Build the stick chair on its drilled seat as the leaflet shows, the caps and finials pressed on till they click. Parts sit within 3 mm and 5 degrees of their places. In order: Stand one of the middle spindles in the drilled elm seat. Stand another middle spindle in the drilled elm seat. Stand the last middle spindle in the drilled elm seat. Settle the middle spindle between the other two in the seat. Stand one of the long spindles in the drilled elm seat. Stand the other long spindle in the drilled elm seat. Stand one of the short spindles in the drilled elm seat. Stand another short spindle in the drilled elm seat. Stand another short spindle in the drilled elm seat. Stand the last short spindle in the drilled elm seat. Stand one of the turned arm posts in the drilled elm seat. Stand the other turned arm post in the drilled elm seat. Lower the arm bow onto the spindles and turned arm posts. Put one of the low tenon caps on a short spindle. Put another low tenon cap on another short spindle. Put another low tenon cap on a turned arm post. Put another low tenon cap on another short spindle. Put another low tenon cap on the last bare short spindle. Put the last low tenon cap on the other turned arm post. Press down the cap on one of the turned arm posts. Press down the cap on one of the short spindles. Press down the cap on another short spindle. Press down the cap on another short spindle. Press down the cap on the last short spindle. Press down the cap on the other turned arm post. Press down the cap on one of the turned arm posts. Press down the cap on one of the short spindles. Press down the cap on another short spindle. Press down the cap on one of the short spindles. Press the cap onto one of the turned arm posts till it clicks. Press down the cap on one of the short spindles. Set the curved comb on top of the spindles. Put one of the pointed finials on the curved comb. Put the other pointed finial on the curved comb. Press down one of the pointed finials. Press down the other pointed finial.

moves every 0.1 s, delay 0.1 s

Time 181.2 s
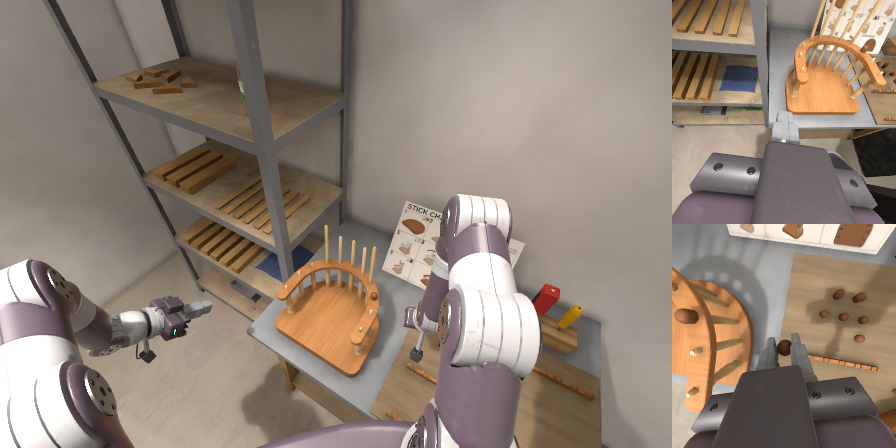C544 R555698354509591541598499480021e549576328 L414675354554557562574503433000e401579296

R450483516500484501500
R452489516500485501500
R457496514500487501500
R469502511500491501500
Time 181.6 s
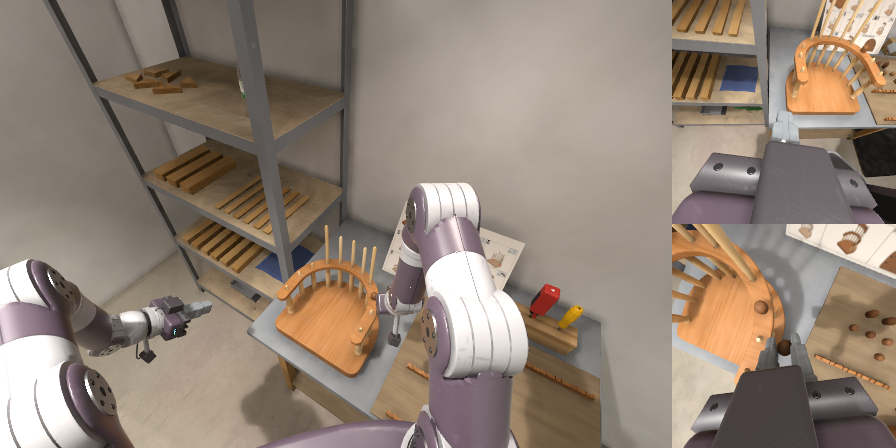C544 R536691361500591542600499500021e535570326 L414675354554557562574503433000e401579296

R483507506501495501500
R494507501
R499503499500499500500
hold
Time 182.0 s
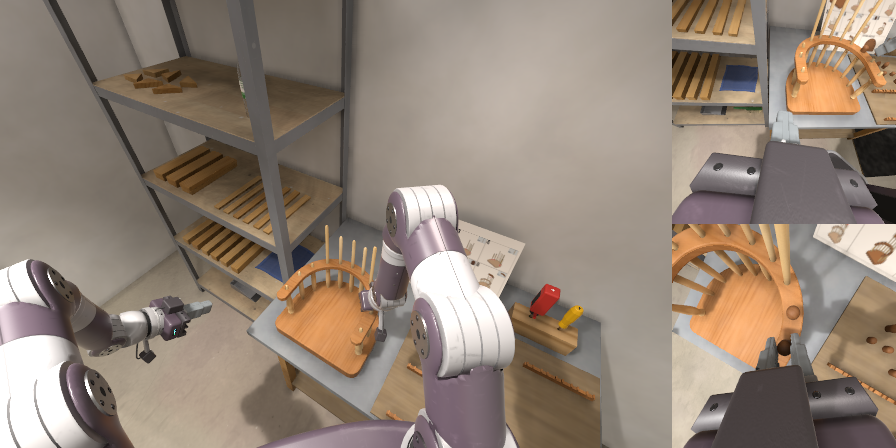C544 R525693365495591542599500512021e529573328 L415675354554557562574503433000e401579296

hold
hold
R501503499
R502507498
